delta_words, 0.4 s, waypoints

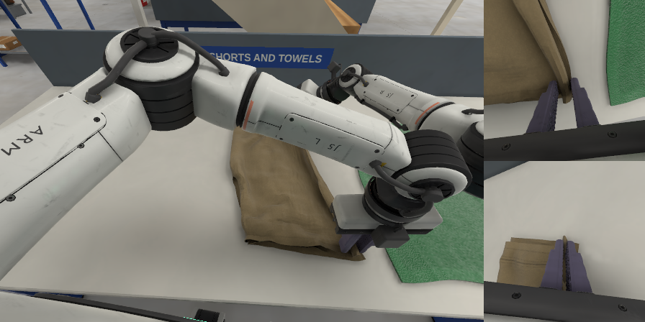R 147 419 572, -50 74 45, 81 58 -6, 6. L 230 421 137, 13 99 0, 99 -13 -5, 22. Base. Head 9 49. Camera 1245, 0 75 66, 100 0 0

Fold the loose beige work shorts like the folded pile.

R right 33 up 1 near 1 tipaway 0 open 23 L right 32 up 5 near 2 tipnear 1 tipright 8 open 7 B500500500
